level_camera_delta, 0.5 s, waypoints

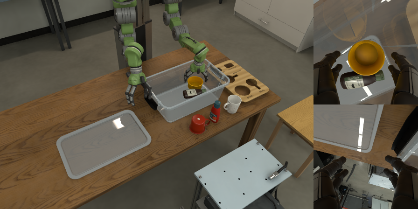R -94 953 949, 8 92 -38, 74 20 64, 93, tips 18 -54 146, 18 54 147, -18 54 147, -18 -54 147. L 255 1112 1301, 0 99 16, 100 0 1, 122, tips 19 69 147, 18 -69 146, -18 -69 146, -18 68 146. Base. Camera 1939, 0 72 69, 100 0 0

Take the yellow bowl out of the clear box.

R500500500500500500501i500500500m500500500r500500500 L504528500499500500485t500494500i500509500m500510500r500490500 B500500500
